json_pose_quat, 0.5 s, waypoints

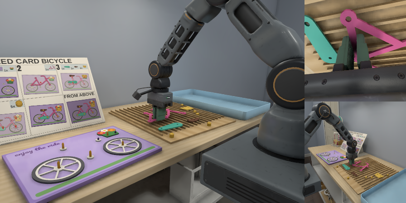R 506 26 42, 0 0 -100, 100 -5 0, 10. Base. Camera -81 584 291, 73 -65 -23, -66 -75 2
{"arm": {"position": [0.506, 0.026, 0.042], "rotation": [0.002, -0.723, -0.691, 0.000], "gripper": 0.010}, "base": [0.000, 0.000, 0.000]}

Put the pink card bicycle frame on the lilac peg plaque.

{"arm": {"position": [0.506, 0.026, 0.067], "gripper": 0.000}}
